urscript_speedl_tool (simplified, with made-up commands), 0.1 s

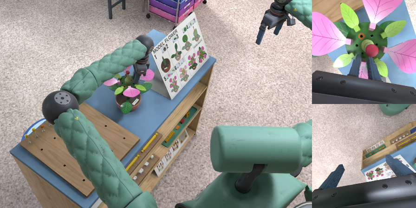R 536 864 1118, 0 100 0, -80 0 -60, 110. L -39 1112 1069, -17 99 -3, -23 0 97, 19. Camera 1293, 4 77 64, 100 -5 0

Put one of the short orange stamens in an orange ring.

right: speedl(in_tool([0.000, 0.000, 0.000, 0.00, 0.00, 0.00]), a=5)
right: rq_move(0)
left: speedl(in_tool([0.023, -0.002, -0.129, 0.00, 0.00, 0.00]), a=5)
left: rq_move(212)
